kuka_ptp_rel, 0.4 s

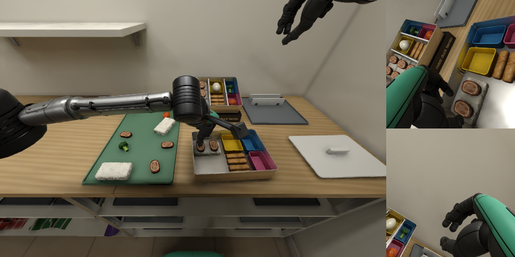R joints 142 70 -99 125 60 -68 62, 526 -221 362, 57 0 -82, 82 0 57, 14, tips 15 32 124, 24 62 126, 7 62 125, -10 40 66, -21 40 59. L joints 98 29 -85 119 57 -79 56, 447 -40 91, 8 11 -99, -84 55 0, 22, tips 15 -21 124, 15 -72 125, 6 -44 74, -10 -40 66, -21 -39 60. Torso joints 225. Base. Head 0 34. Camera 153 0 401, 74 -1 -67, -1 -100 0

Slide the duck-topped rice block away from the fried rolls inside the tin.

R: PTP_REL {A1 0.11, A2 -0.02, A3 0.09, A4 -0.01, A5 0.11, A6 -0.09, A7 -0.05}
R: GRIP(15.0)
L: PTP_REL {A1 -2.16, A2 4.80, A3 2.33, A4 -1.69, A5 13.97, A6 13.61, A7 -28.08}
L: GRIP(19.6)
L: SET_index({index_x 0.2, index_y -0.6, index_z 0.1})
L: SET_ring({ring_x 0.1, ring_y -0.1, ring_z 1.0})
L: SET_little({little_x -0.5, little_y -0.6, little_z -0.3})
